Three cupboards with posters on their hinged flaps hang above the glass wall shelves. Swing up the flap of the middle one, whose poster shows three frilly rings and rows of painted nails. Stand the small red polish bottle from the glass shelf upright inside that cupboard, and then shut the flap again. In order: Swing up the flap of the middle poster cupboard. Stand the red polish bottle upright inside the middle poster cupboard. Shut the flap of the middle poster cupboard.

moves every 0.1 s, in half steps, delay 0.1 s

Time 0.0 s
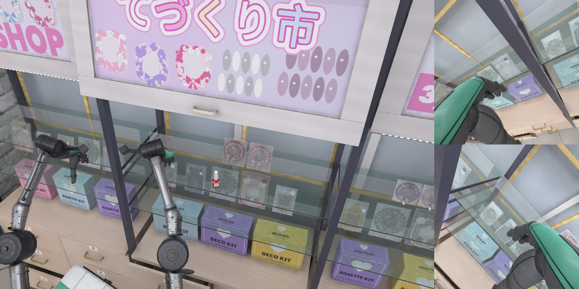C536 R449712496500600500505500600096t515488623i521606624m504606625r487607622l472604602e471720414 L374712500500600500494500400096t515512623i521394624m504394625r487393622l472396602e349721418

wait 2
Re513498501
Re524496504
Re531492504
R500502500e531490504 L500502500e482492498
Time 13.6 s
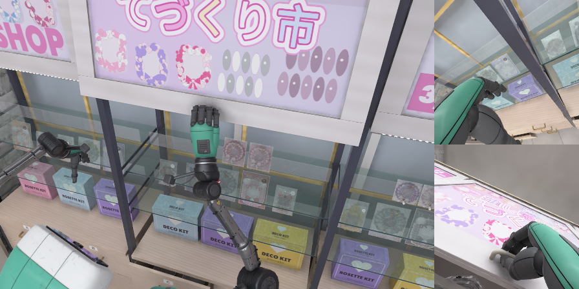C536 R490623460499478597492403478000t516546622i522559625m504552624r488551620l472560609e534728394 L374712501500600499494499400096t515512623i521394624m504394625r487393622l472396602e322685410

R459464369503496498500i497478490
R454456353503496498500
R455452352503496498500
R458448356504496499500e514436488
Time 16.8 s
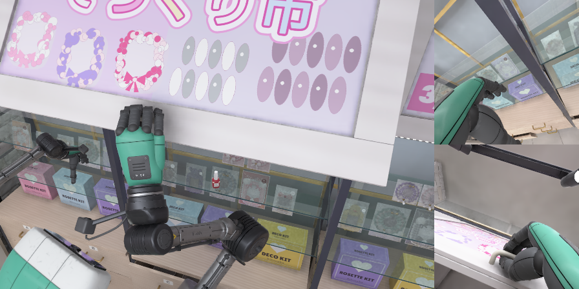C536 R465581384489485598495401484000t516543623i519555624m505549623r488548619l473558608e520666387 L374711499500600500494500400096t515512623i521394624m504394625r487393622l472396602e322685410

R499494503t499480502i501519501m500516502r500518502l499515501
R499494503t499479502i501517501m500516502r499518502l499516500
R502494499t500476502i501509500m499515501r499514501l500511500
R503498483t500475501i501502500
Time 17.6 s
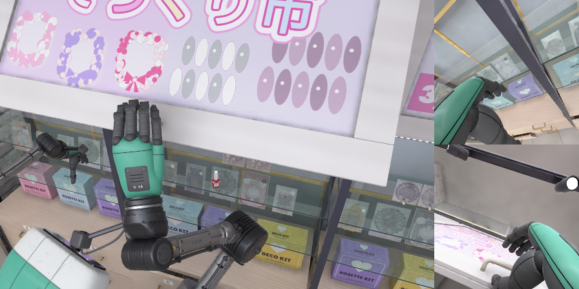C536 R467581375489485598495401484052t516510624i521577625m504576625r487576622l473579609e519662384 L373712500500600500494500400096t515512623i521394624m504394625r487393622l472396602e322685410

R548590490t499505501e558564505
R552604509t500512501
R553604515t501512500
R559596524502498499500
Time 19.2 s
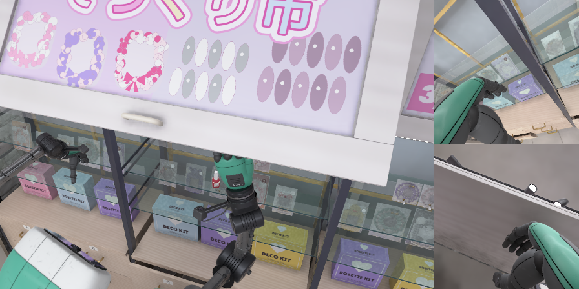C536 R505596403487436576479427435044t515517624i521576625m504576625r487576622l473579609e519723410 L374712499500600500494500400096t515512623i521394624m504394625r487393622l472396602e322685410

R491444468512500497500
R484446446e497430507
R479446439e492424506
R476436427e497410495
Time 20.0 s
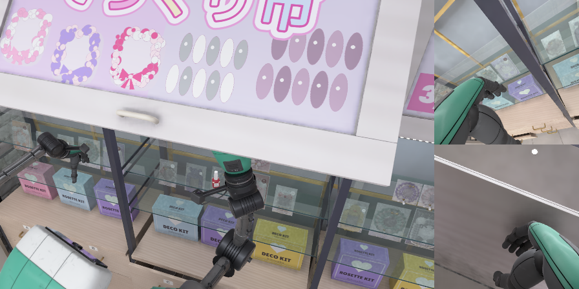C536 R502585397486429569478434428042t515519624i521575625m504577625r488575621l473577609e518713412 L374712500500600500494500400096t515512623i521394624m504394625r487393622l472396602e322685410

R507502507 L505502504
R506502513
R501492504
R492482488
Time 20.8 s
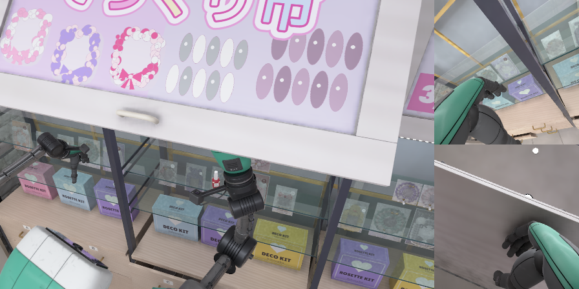C536 R502581396486430570478433429035t515519624i521575625m505564624r488574622l473577609e518708411 L374712501500600500494500400096t515512623i521394624m504394625r487393622l472396602e322686410

R479460447m499515502 L492496488
R488500482500500500500t500502500i500498500r499501500l500498500
R490510488499500498500m498518502
L493492483
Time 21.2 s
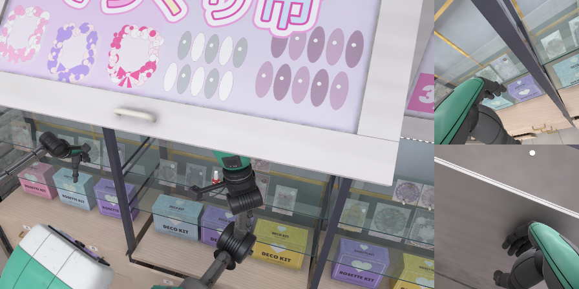C536 R501580395486428568479435427039t515520624i521573625m504574626r487574622l472576609e517705412 L374712501500600500494500400096t515512623i521394624m504394625r487393622l472396602e322686410

Rm500502500
R502496492
R499498491 L499500498
R498498489m500503500
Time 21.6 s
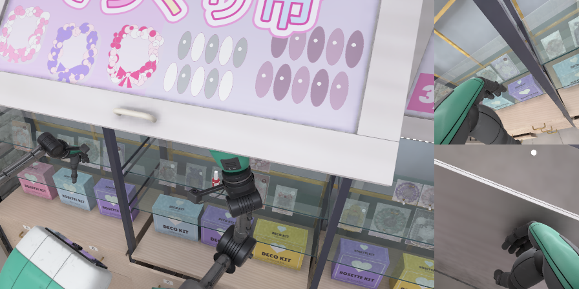C536 R501581395486429569478434428037t515521624i521573625m504574626r487574622l472575609e518707411 L374712500500600500494500400096t515512623i521394624m504394625r487393622l472396602e322685410

R497494488m500502500
R496492483 L498496497
R493488483
R492486481m500506500
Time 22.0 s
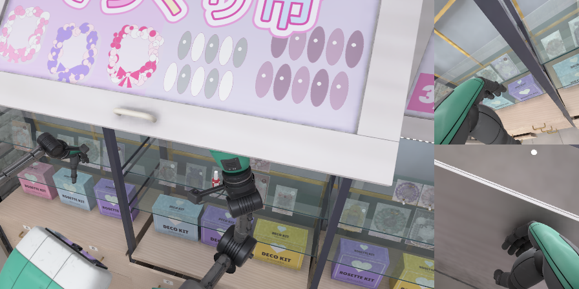C536 R501580394486429569479434428035t515521624i521573625m504570625r487574622l472575609e518707411 L374712500500600500494500400096t515512623i521394624m504394625r487393622l472396602e322686410

hold
Rm500509500
Rm499510501
Rm499512501
Rm499513501
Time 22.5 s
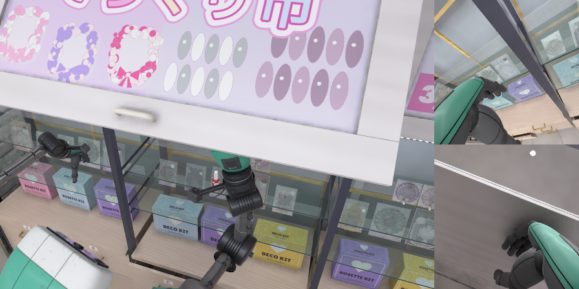C536 R501580394486428568479435427035t515521624i521573625m505568625r487574622l472575609e518706412 L374712501500600500494500400096t515512623i521394624m504394625r487393622l472396602e322686410

R490486478m499513501
R490482473m499514501
R487480470m498514501
R490496485502500499500t500501500i500499500m498515501r500499500
R489498483m498516501
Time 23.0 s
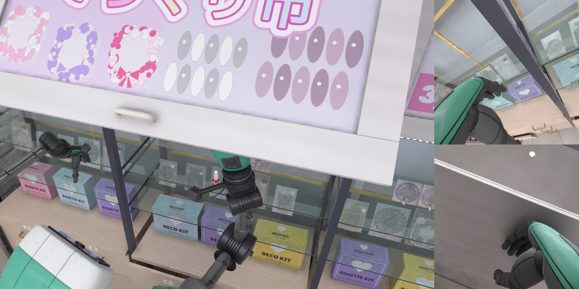C536 R501580395486427567479436426035t515521624i521573625m505569625r487573622l472575609e517706412 L375712501500600499494499400096t515512623i521394624m504394625r487393622l472396602e322686410

hold
hold
R495494477m500509500
hold
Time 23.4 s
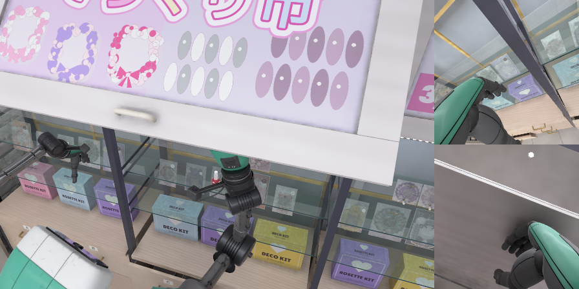C536 R501580395485427567480436426037t515522624i521572625m503575626r487573622l472575609e517707412 L374712501500600500494500400096t515512623i521394624m504394625r487393622l472396602e322686410

R494508480m500508500
R495524482
R492536474m501505499
R491540468m501501499
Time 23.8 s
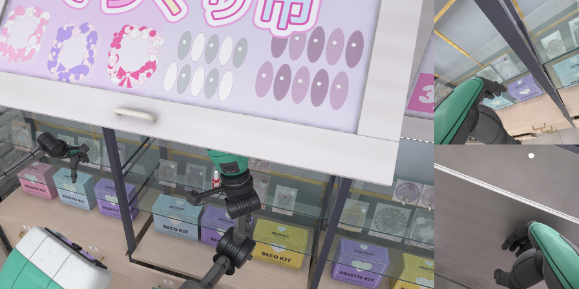C536 R500583393485427567479436426039t515522624i521572625m503580626r487573622l472575609e518709412 L374712500500600500494500400096t515512623i521394624m504394625r487393622l472396602e322686410

R492532467m501498500
R491520468m500497500 L501500502
R491504472m500497500
R491492475m500497500
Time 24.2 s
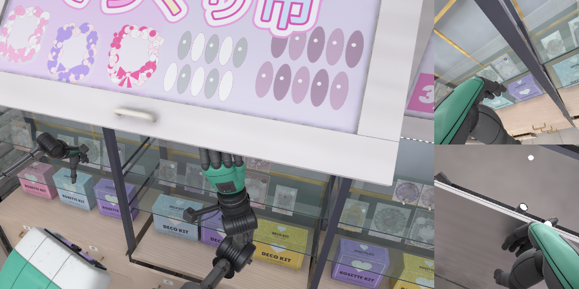C536 R499589387486427567479436426037t515522624i521572625m504576625r487573622l472575609e518713412 L374712500500600500494500400096t515512623i521394624m504394625r487393622l472396602e322686410

R490488473
R486486468e495474503
R485484462
R482482459m500510501
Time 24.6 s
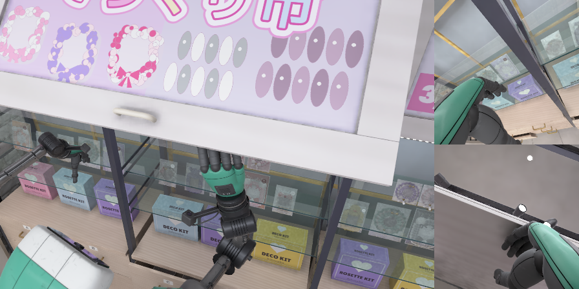C536 R498589385486427567480436426031t515522624i521572625m504564624r487573622l472575609e517711412 L375712501500600500494500400096t515512623i521394624m504394625r487393622l472396602e322686410

R481480453m500515502
R478478448m499518502
R477474443m499521502r501502500
R478472441m499523502
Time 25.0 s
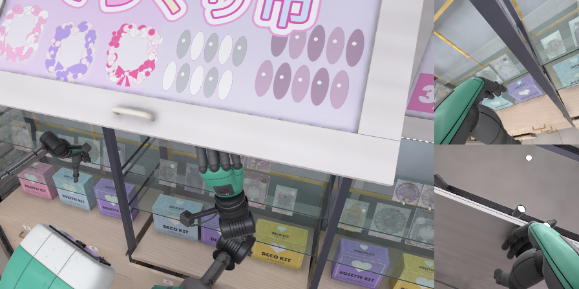C536 R498587383486427567480436426030t515522624i521572625m504561623r487571622l472575609e517707412 L375712502500600499494499400096t515512623i521394624m504394625r487393622l472396602e322686410

R478470441m500525502
R478470441m500526502
R478466438m500527501
R476460434m500526501r499500500
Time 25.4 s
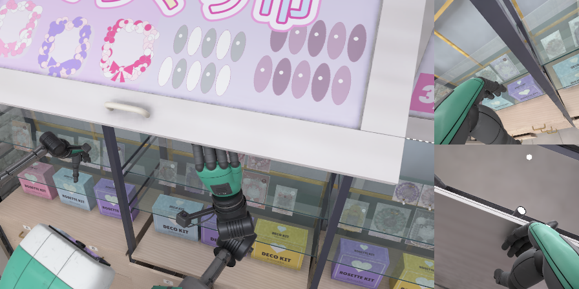C536 R497583380486427567481436426032t515522624i521572625m504566625r488573622l472575609e517702411 L375712502500600499494499400096t515512623i521394624m504394625r487393622l472396602e322686410

R474454428m500526500
R473448422r500499500
R471438416m500523499
R469430413
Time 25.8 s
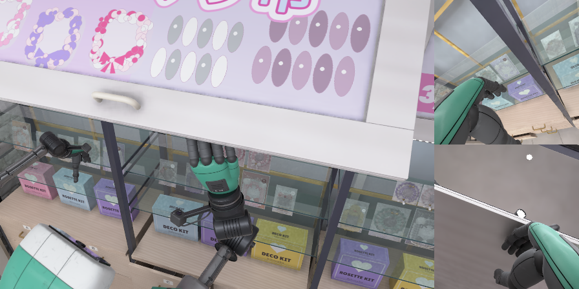C536 R495575374485427567480436426035t515522624i521572625m504572626r488573622l472575609e517692409 L375712502500600499494499400096t515512623i521394624m504394625r487393622l472396602e322686410

R469424413
R469422413
R471420416
R470420419
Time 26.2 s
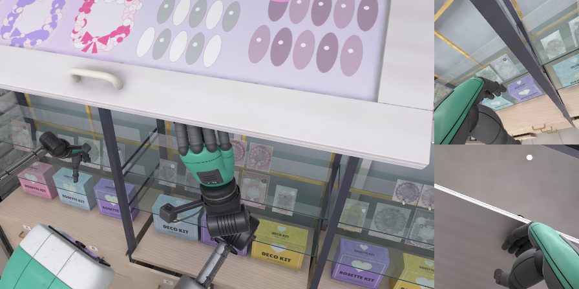C536 R492562365485427567480436426036t515522624i521572625m504574626r488572622l472575609e516678402 L375712502500600499494499400096t515512623i521394624m504394625r487393622l472396602e322686410

R471418423m499519498
R472418425
R473422429m499518499
R476428434
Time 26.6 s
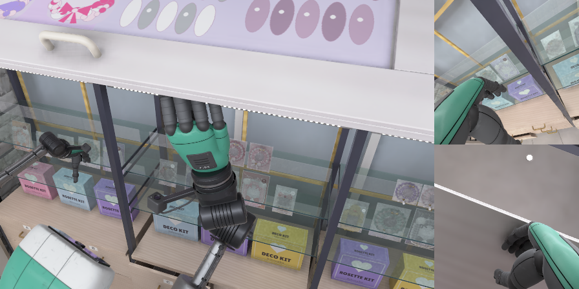C536 R489548357486427566480436425036t515522624i521572625m504574625r488572622l472575609e512664393 L375712501500600499494499400096t515512623i521394624m504394625r487393622l472396602e322686410

R478438441m499518500
R480450448
R484472461
R487494473
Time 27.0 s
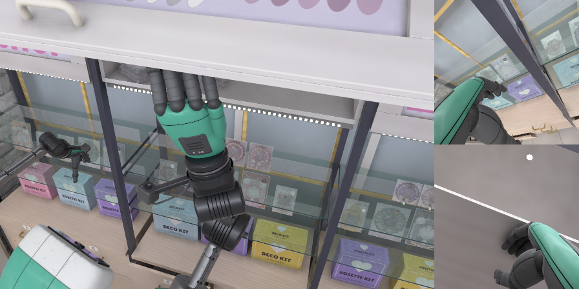C536 R488539352485426566480437425035t515522624i521572625m504571624r488572622l472575609e508656386 L375712501500600499494499400096t515512623i521394624m504394625r487393622l472396602e322686410

R491512482m499521501
R494526492
R498522497m499515502
R500510500497502499500m499506501
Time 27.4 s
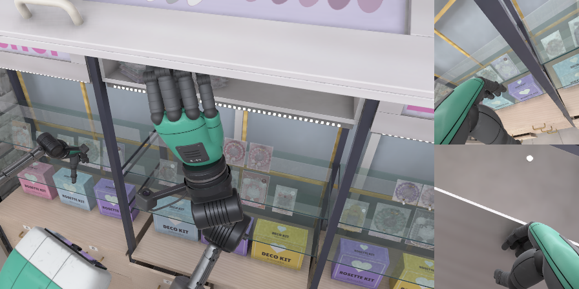C536 R487542351486427566480437425043t515522624i521572625m503587625r488572622l472575609e509658387 L374712500500600500494500400096t515512623i521394624m504394625r487393622l472396602e322686410

Rm500501501
Rm500497500
Rm501488500
Rm501485499
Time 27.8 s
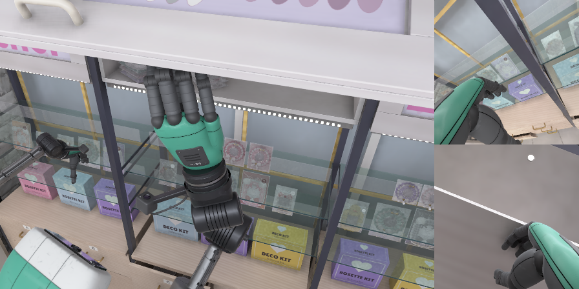C536 R487543351486427567479436426043t515522624i521572625m503587626r488572622l472575609e510659388 L374712500500600500494500400096t515512623i521394624m504394625r487393622l472396602e322686410

Rm501488499
R499508506499500503500t500493500i500508500m500501499r500508500l500507500
R500526526500498507500t500487500i500513500m500510500r500513500l500511500
R501548549499496513500t500484500i500516500m500515500r500515500l500515499
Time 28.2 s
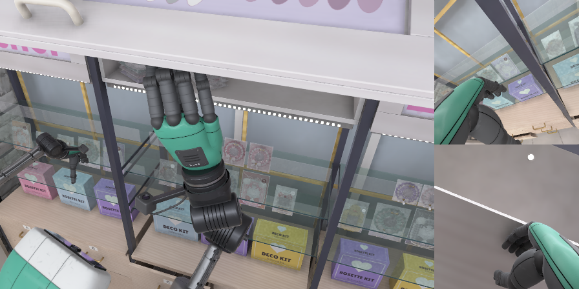C536 R487544352487427567480435426044t515518624i521576625m504577625r488577622l472580610e510659388 L374711499500600500494500400096t515512623i521394624m504394625r487393622l472396602e322686410

R501566571497494521500r500510500e487562578
R499578582498492526500e473574587
R497582583498492526500r500502500e466582587
R498584580498492526500t500499500
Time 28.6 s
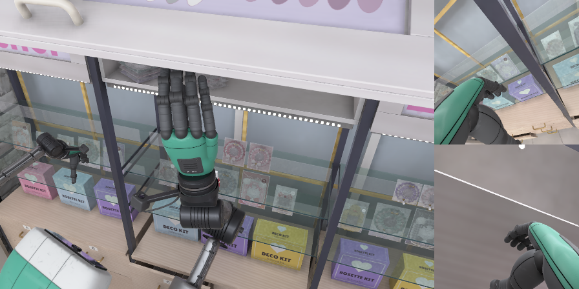C536 R488558366494426567493433426070t515505624i521589625m504590625r488589622l472592608e508671403 L374712500500600500494500400096t515512623i521394624m504394625r487393622l472396602e322686410

R498584578496492527500
R500584577496492527500
R501582578496492527500e465604545
R503582582496494527500e485608529
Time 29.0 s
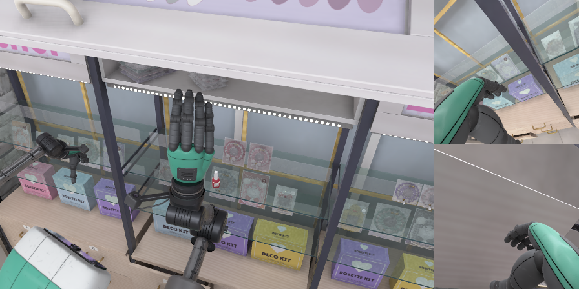C536 R488576382503427568511432427071t515504624i521589625m504590625r488590622l472592608e498690418 L374712499500600500494500400096t515512623i521394624m504394625r487393622l472396602e322685410

R502584583496494527500e489612519
R502584580498492526500e489612509
R500584579498492526500e501608497
R500582579496494527500e507600488
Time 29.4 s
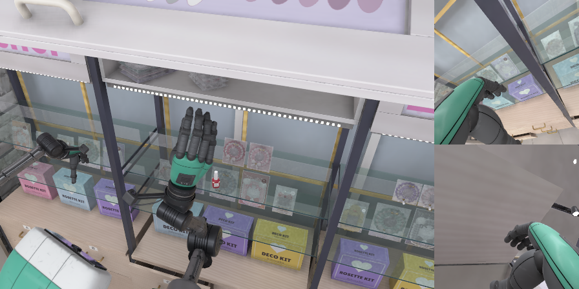C536 R489593399513429570527435429071t515504624i521589625m504590625r488590622l472592608e495714422 L374712500500600500494500400096t515512623i521394624m504394625r487393622l472396602e322686410

R500584577497494528500e501596483
R499586575497494528500e500588478
R497586576496494527500e489584476
R497588576494494528500e494574473
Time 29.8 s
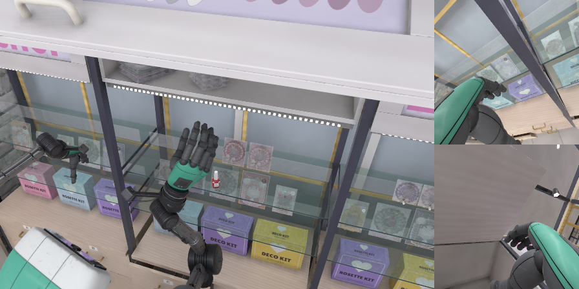C536 R489611415522434572542440432071t515504624i521589625m504590625r488590622l472592608e495734419 L374712500500600500494500400096t515512623i521394624m504394625r487393622l472396602e322686410

R498588573494494528500e491566472
R497588572494494528500e493558471
R496590570493494529500e500548474
R495590568493496529500e493542476
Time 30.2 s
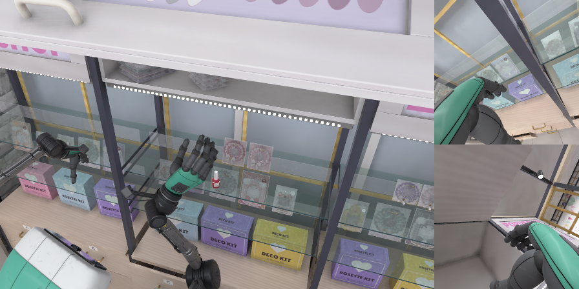C536 R489629430531442575557448436071t515504624i521589625m504590625r488590622l472592608e494748413 L374712500500600500494500400096t515512623i521394624m504394625r487393622l472396602e322686410

R495592565492496527500e489540476
R495592568490496528500e494530480
R495592565490496528500e491526482
R494594564488498529500e498518487
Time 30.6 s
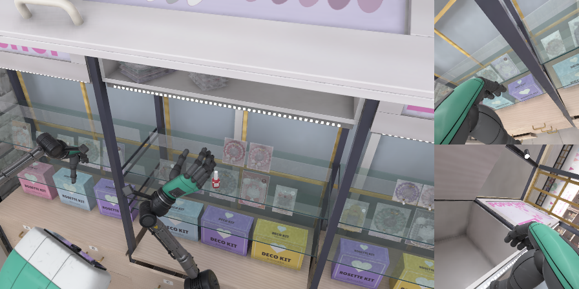C536 R488648444539453579568457441071t515504624i521589625m504590625r488590622l472592608e493756408 L374711500500600500494500400096t515512623i521394624m504394625r487393622l472396602e322686410

R493596562487496528500e492518488
R492594560487498528500e492514491
R491596559487498528500e490512492
R491594556487498530500e483512492
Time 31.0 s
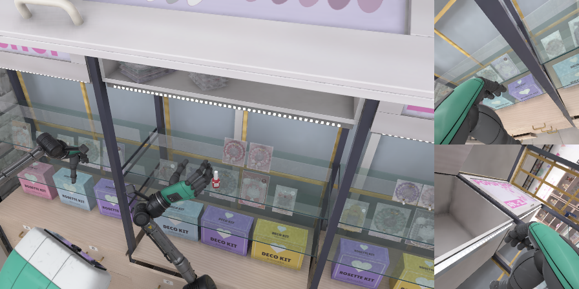C536 R487669457545467583577467445071t515504624i521589625m504590625r488590622l472592608e492760405 L374712500500600500494500400096t515512623i521394624m504394625r487393622l472396602e322686410

R491596556487496530500e469518489
R490596557485496529500e461522488
R490598557485498529500e459522489
R491598556485498529500e459518489
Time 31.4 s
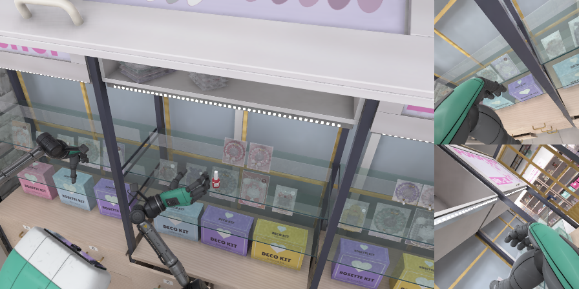C536 R485689469548484586584478450071t515504624i521589625m504590625r488590622l472592608e487763403 L374712500500600500494500400096t515512623i521394624m504394625r487393622l472396602e322686410

R491596556485498529500e460514490
R491594556485496529500e463510491
R492594553487496528500
R493586548488498525500
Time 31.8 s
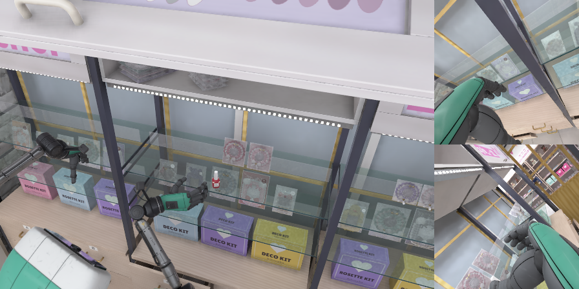C536 R483710481548502588588491453071t515504624i521589625m504590625r488590622l472592608e479766401 L374711500500600500494500400096t515512623i521394624m504394625r487393622l472396602e322686410

R495566537490498521500
R495542525493498514500
R498520511
R499506503
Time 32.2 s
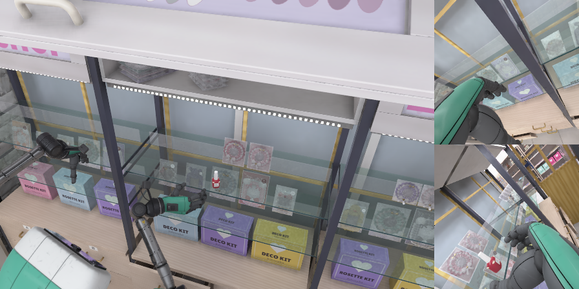C536 R482722488546514588589500454071t515504624i521589625m504590625r488590622l472592608e473767400 L374712500500600500494500400096t515512623i521394624m504394625r487393622l472396602e322686410

hold
hold
R520498516t500505500i500496500m500496500r500496500l500493501
R540500531t500511500i500490500m500490500r500490500l500488501
R559502545t500512500i500488500m500488500r500488500l500494500
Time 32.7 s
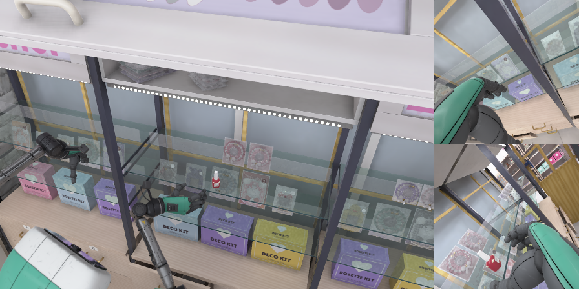C536 R483723489546514588589500454069t515505624i521589625m504589625r488589622l472589609e473767400 L374711499500600500494500400096t515512623i521394624m504394625r487393622l472396602e322686410

R565502551t500504500i500499500m500499500r500495500l500498500
R565504555i500499500m500499500r500499500l500498500
R556504556r500498500l500497500e535472527
R544506552t500505500i500495500m500496500e538468528
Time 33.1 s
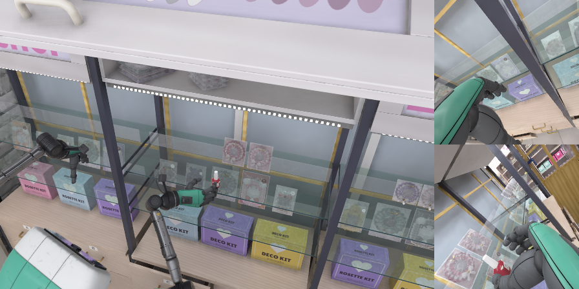C536 R495723499546514588589499454053t515514624i521581626m504582625r488580622l472582609e477764404 L374712500500600500494500400096t515512623i521394624m504394625r487393622l472396602e322686410

R532504546t500502500i500498500m500498500e525470524
R521504536t500503500i500498500e509476518
R513504527t500508499i500495499m500497499e502484513
R506502513t500502500i500498500m500499500e500492507
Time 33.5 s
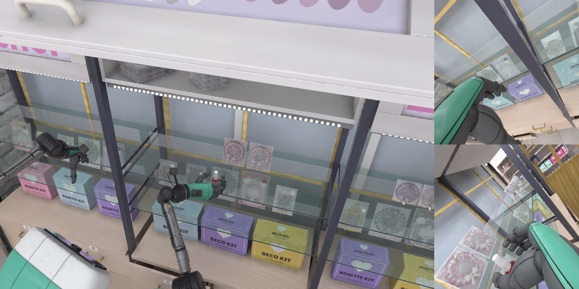C536 R503724509546514588589499454047t515516624i521578626m504578625r488577622l472579609e483758409 L374711500500600500494500400096t515512623i521394624m504394625r487393622l472396602e322685410

Rt500499500i500501500m500499500
hold
hold
hold
